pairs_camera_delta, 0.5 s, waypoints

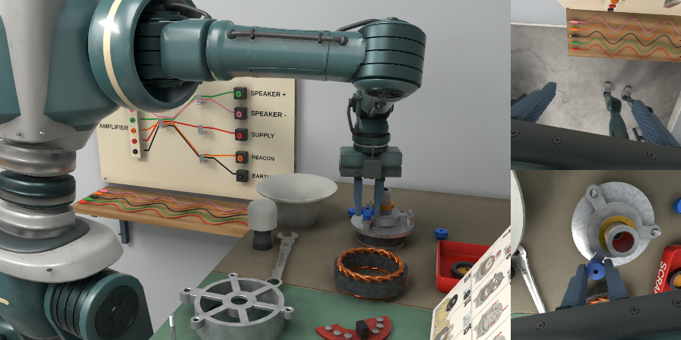R 217 76 1037, 2 95 31, 100 1 -9, 24. L -444 -214 1418, 2 95 31, 86 15 -49, 110. Base. Camera 481, -2 -95 -31

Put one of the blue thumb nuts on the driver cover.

R: position x=-1 y=+0 z=+0 rotation rx=+1.4 ry=+66.7 rz=+21.6 grip=-6 | L: position x=+0 y=+0 z=+0 rotation rx=-0.1 ry=+0.0 rz=+0.0 | base forward=+0 left=+0 turn_left=+0.0
